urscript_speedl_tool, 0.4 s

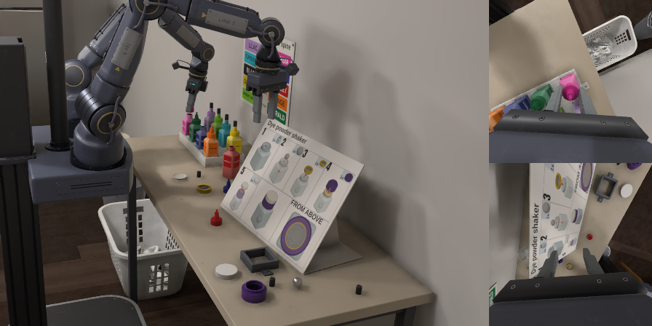R 78 430 1487, 0 100 0, -68 0 -73, 49. L -175 600 2143, -19 98 3, 13 0 99, 31. Base. Camera 1582, 2 36 93, 100 -6 0

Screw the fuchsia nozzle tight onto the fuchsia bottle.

speedl(in_tool([0.000, 0.000, 0.000, 0.00, 0.00, 0.00]), a=5) # right
rq_move(142) # right
speedl(in_tool([-0.007, 0.000, 0.027, 0.00, 0.00, 0.00]), a=5) # left
rq_move(254) # left
set_base([0.000, 0.000, 0.000])
